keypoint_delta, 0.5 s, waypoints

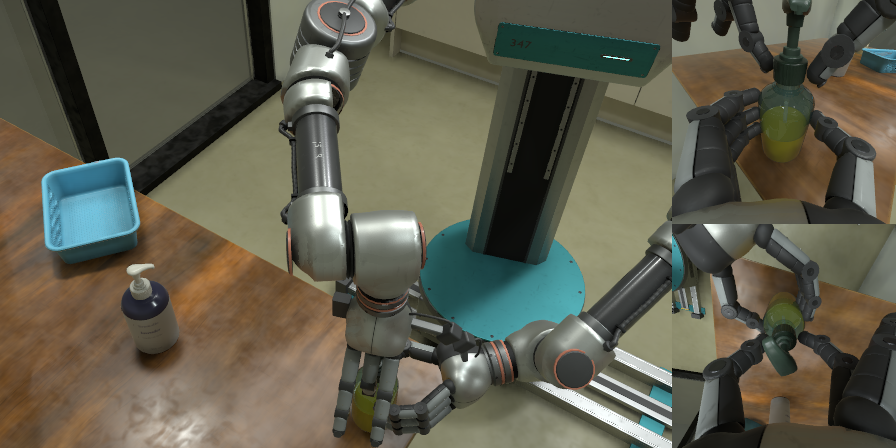R 52 741 456, 0 100 0, -26 0 -97, 31, tips 0 -25 145, 23 102 130, 0 24 147, -23 102 130. L 63 803 456, -97 17 -16, -16 0 99, 54, tips 0 38 144, 23 -34 146, 0 -34 146, -23 -33 147. Base. Camera 871, 0 72 69, 100 0 0

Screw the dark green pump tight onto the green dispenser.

R501501500494499480505499520t500506499i500499500m500488498r500499500 L500500500503500485498500514t500472493i500517496m500517497r500515496
